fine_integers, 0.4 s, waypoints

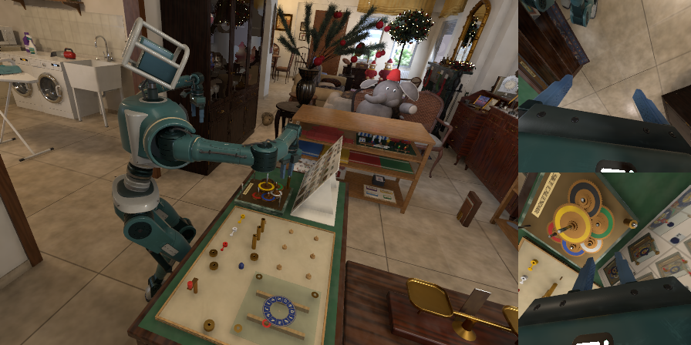R 537 -228 142, 1 1 -100, 98 19 1, 36. L 300 360 242, -1 0 -100, -9 100 0, 110. Base. Camera -107 -1097 714, 44 76 -47, 89 -46 9
53696,-22809,14202,-20030,-24193,-269,3615,29958,36015,24201,1369,-31320,53,11000,0,0,0

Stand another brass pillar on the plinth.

42408,-32276,13592,-20069,-24241,-171,3615,29958,36019,24223,1370,-31325,39,11000,-15,0,0
